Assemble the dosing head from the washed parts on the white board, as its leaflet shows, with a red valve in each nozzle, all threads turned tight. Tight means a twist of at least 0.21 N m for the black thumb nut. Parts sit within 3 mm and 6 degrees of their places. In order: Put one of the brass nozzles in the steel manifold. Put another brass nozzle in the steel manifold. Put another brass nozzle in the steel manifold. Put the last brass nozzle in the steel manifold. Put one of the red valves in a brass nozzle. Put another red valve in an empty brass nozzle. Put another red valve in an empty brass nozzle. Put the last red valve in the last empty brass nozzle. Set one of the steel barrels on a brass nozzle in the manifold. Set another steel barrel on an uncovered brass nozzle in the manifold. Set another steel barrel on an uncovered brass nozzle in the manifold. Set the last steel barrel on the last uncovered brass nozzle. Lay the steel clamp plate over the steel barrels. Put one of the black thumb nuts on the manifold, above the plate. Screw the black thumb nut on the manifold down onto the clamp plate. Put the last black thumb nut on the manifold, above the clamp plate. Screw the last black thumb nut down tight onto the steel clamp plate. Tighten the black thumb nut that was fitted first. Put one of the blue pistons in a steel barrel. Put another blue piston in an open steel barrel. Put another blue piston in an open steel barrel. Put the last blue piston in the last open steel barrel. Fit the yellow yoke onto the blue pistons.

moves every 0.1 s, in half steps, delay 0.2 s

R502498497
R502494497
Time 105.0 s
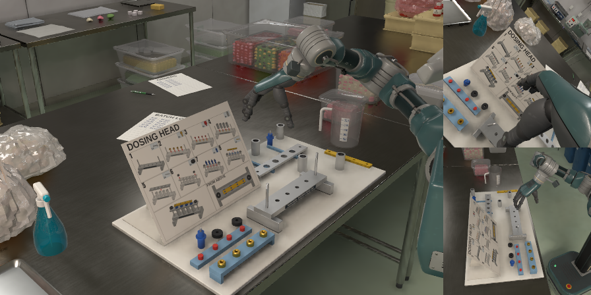C527 R525624535500600500409500543096t515488623i521606624m504606625r487607622l472604602e605610574

R499484497e502488501
R499470497e502472501
R501456496e502460501
R502448497e500454500
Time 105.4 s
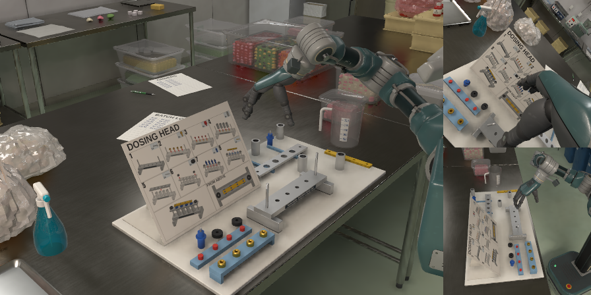C527 R525622535500600499409500543096t515488623i521606624m504606625r487607622l472604602e605609574

R502444497e500452500
R502446497e502452501
R501452496e502454501
R501452496e502454501
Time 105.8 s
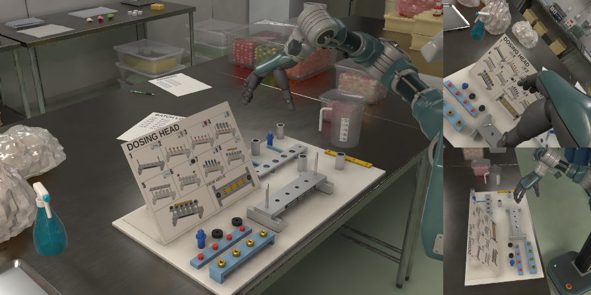C527 R525611535500600500409500543096t515488623i521606624m504606625r487607622l472604602e605599574

R501452496e502454501
R502450497e503454502
R502452497e503454502
R501452498e503454502
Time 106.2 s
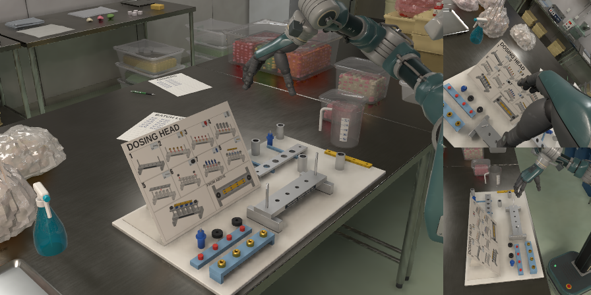C527 R525602535500600499409500543096t515488623i521606624m504606625r487607622l472604602e605589574

R499458497e503458502
R501470496e505466503
hold
R502496497
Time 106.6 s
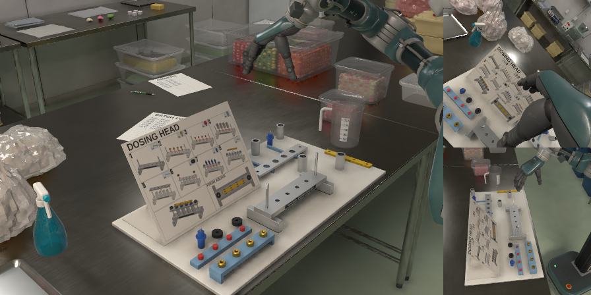C527 R525593535500600499409500542096t515488623i521606624m504606625r487607622l472604602e605580574

hold
hold
hold
hold
Ri499500500m500495500r500499500
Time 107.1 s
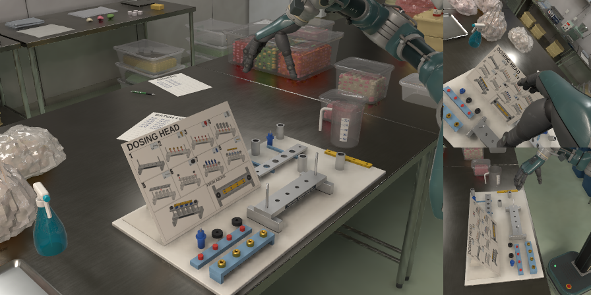C527 R525592535500600500409500543096t515488623i521606624m504606625r487607622l472604602e605577574

Ri497500500m500471496r500482501l500495503
Ri495500500m501447477r501452490l503467506
Ri495500500m502447460r502438461l507440489
Rm502469455r502456449l507443460
Rm501489471l502470455
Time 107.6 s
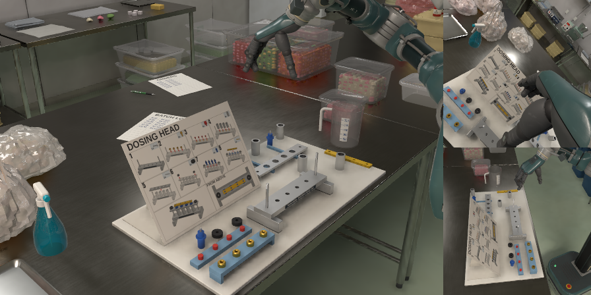C527 R525592535500600500409500543087t515488623i518605624m504575620r488584622l473594607e605577574

Rm500499489r501498481l500496471
Rm500499497l501501489
Rr500500495l501500495
hold
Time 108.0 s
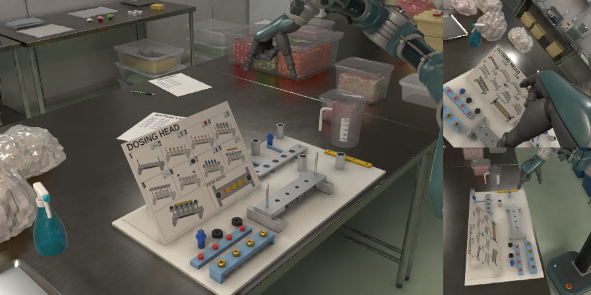C527 R525592535500600500409500543072t515488623i515605624m506544575r490540571l478539564e605577574

hold
R500502493497500501500
R497506486493500500500
R495514475484500501500
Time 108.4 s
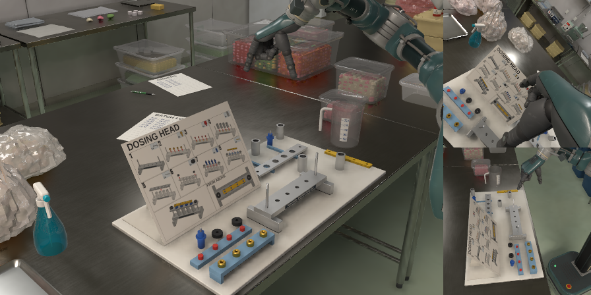C527 R525592535500600500409500543071t515488623i515605624m506543575r490540566l479539560e605577574

R494520459474502499500e503506502
R493524447464502499500e507510505
R494526435453504497500e505510503
R495528423443508495500e505520506
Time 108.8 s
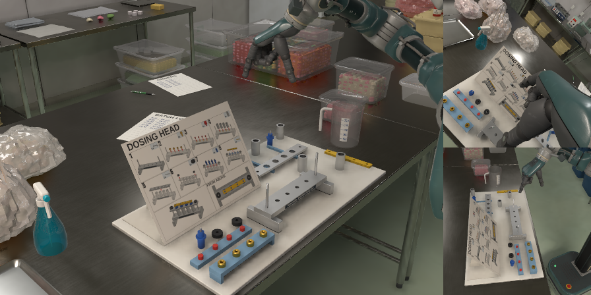C527 R524595530500599489410504543071t515488623i515605624m506543575r490540566l479539559e605579574

R497526413431512491500e504522505
R498518404421518487500e505526506
R498508401414524480500e505524506
R498496404406530471500e505530506
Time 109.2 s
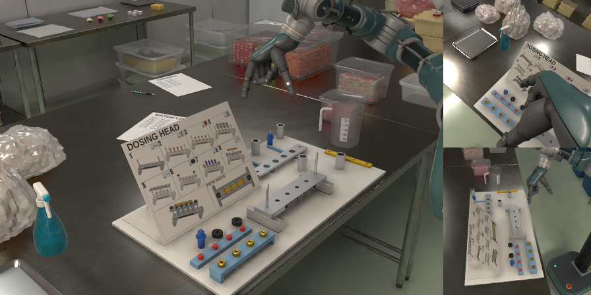C527 R522600514501588453412524542071t515488623i515605624m506543575r490540566l479539559e605581575

R494482411397536463500e505532506
R489470424391542454500e510534507
R478462444386546443500e508534506
R464460468381550433500e513532506
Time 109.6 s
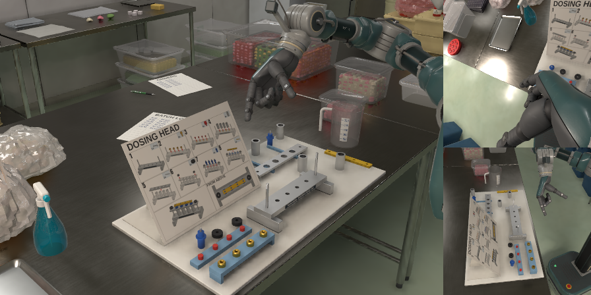C527 R521598494499541409428563530071t515488623i515605624m506543575r490540566l479539559e606587576

R449464496378554423500e511534505
R438478523378558413500
R433494544377558408500
R433518558376556405500
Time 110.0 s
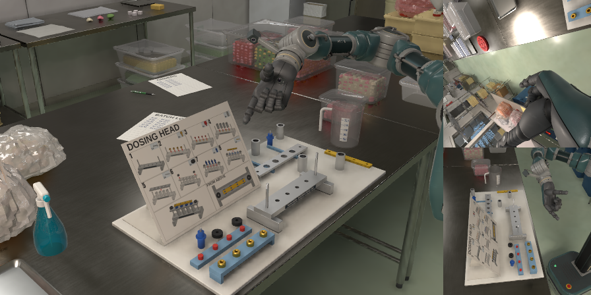C527 R513588487467470411468593481071t515488623i515605624m506543575r490540566l479539559e607592577

R440540566377554403500
R452562566380552403500
R465580561385552406500
R482598554388552408500
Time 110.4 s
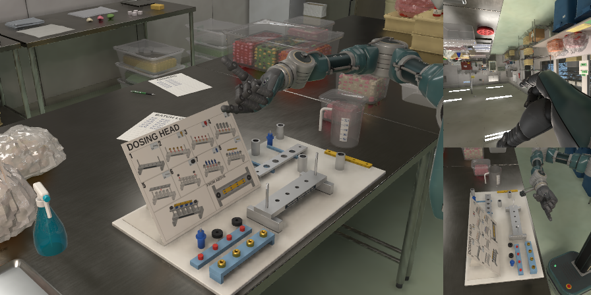C527 R497590501414457473500555416071t515488623i515605624m506543575r490540566l479539559e609599577

R499614543394552410500
R518624534402552413500
R533626523413554415500
R549624514422554419500
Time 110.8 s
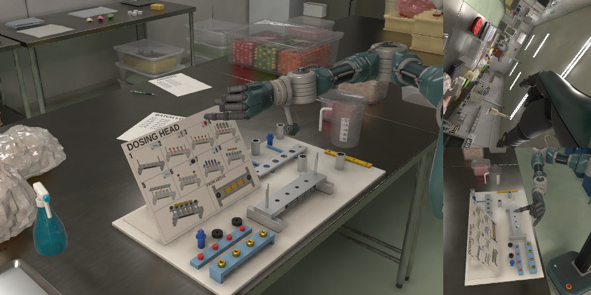C527 R492611515404519520477483404071t515488623i515605624m506543575r490540566l479539559e610602577

R559616507432552426500
R564604503443550431500
R565588504453548438500e504502501
R563574507461546444500e504496501
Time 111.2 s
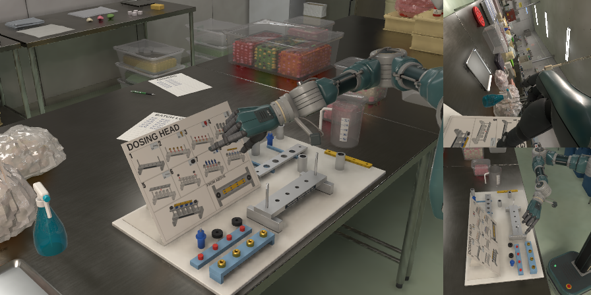C527 R502639519441578520430462440071t515488623i515605624m506543575r490540566l479539559e611606577

R557558513471544451500e506496502
R547544516480538459500e503492502
R536532518487530469500
R529522515491524477500
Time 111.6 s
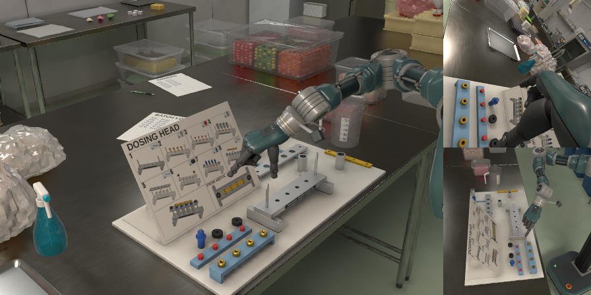C527 R516656521481598506404483477071t515488623i515605624m506543575r490540566l479539559e612606577

R519512508496516485500
R509504504498508492500
hold
R499498497500500500500
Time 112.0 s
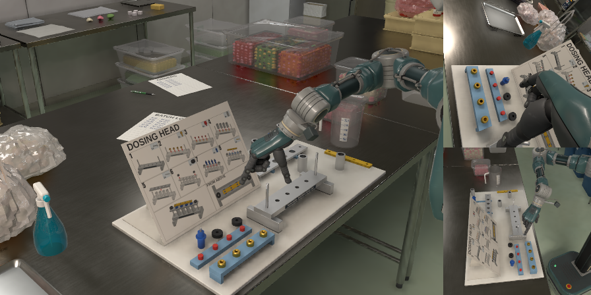C527 R523661524499600500400499495071t515488623i515605624m506543575r490540566l479539559e612606578

hold
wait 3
R503498495
hold
hold
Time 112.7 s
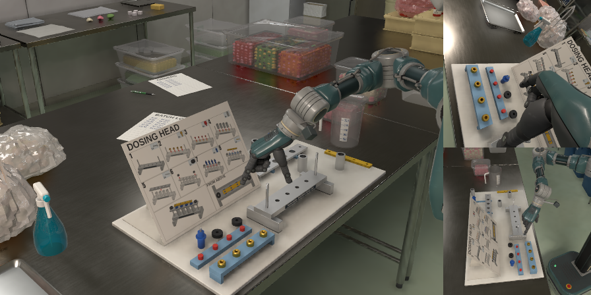C527 R523661524500600500400500496071t515488623i515605624m506543575r490540566l479539559e612606578

hold
R499500497
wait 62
R502508497t500503501i500491502
R502516497t500509502i500486502
R502522497t500511501i500484497
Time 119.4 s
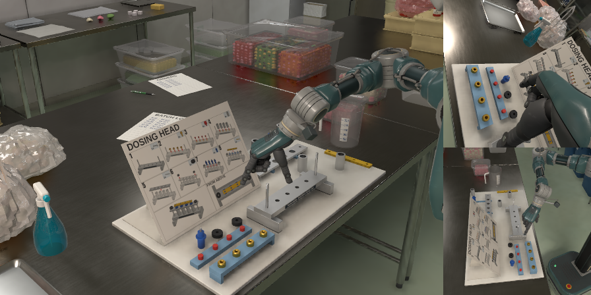C527 R523661524500600500400500496071t515488623i515605624m506543575r490540566l479539559e612606578

R499522497t500511500i500488492
R501530496t500509498i500489486
R501540496t500509493i501491486
R501544496t500512485i500497493
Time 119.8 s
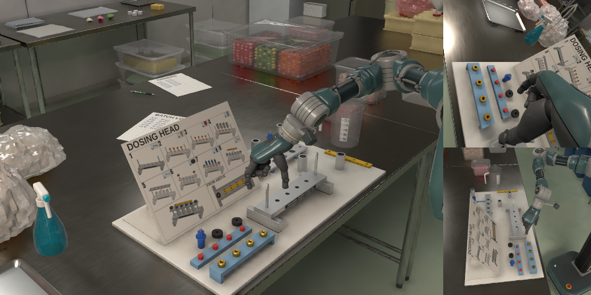C527 R523665524500600500400500496050t515499625i515586622m506543575r490540566l479539559e612607577

R499546497t500511485i500498496
R499548497t499504491i500499498e498516496
R501552498t500501498i500500499
R501552496t500503500i501496499m500500499r500500499l500500499
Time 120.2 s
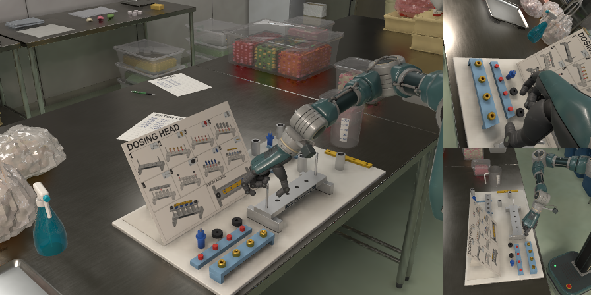C527 R523674523500600500400500496032t516514611i516579609m506543575r490540566l479539559e611612577

R501552496t501502498i500499500m500501500r500500501l501500500
R499548497t500503499i500497499m500500499r500500499
R501548498t501500498i500502500m500500501r500500501l500500501
R501546498
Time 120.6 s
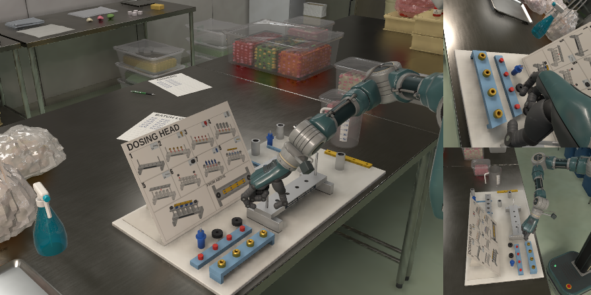C527 R523685523500600500400500496028t516517609i516576608m506543574r490540566l479539559e610616575

R501542498t500499499
R499532497
R501524496
R502520497m500500499
